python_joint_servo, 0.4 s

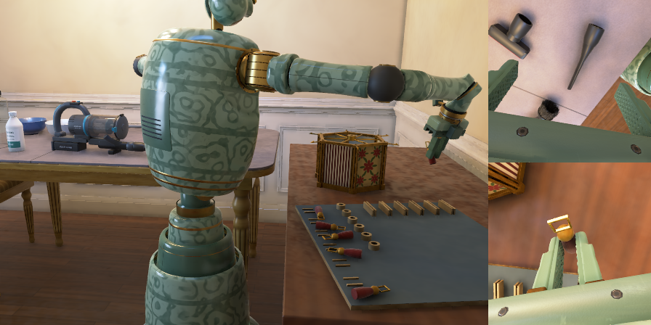R joints 91 70 -85 64 140 -99 -50, 514 -514 134, 8 34 -94, 95 -30 -3, 15. L joints 21 86 8 130 150 -135 62, 341 392 241, 1 0 -100, -50 -87 0, 110. Torso joints 275. Base. Camera -732 -1159 435, 61 75 -25, 78 -63 1
right.servo_j([1.587, 1.227, -1.491, 1.123, 2.444, -1.736, -0.871])
right.gripper.move(0.015)
left.servo_j([0.364, 1.498, 0.140, 2.269, 2.612, -2.362, 1.084])
left.gripper.move(0.110)
torso.move(0.275)
base.move(0.000, 0.000, 0.000)

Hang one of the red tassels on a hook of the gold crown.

right.servo_j([1.511, 1.152, -1.434, 1.013, 2.676, -2.008, -1.264])
right.gripper.move(0.011)
left.servo_j([0.355, 1.494, 0.152, 2.270, 2.616, -2.370, 1.090])
